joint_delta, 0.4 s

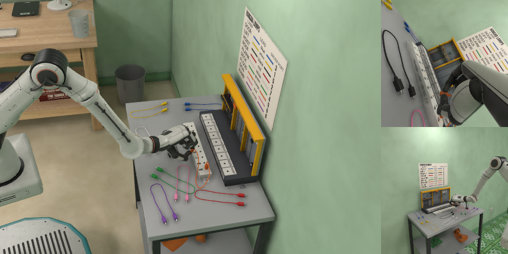R joints 20 39 112 -14 -55 -2, 776 -168 873, 62 -30 -72, 76 43 48, 0, tips 25 51 154, 27 79 157, 10 64 89, -14 61 79, -31 60 72. Torso joints 510. Base. Camera 182 -1205 2033, 37 66 -65, 89 -45 4

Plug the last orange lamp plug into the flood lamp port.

R428514455739558206500t502513494i502486492m500499500r500500500l501500500
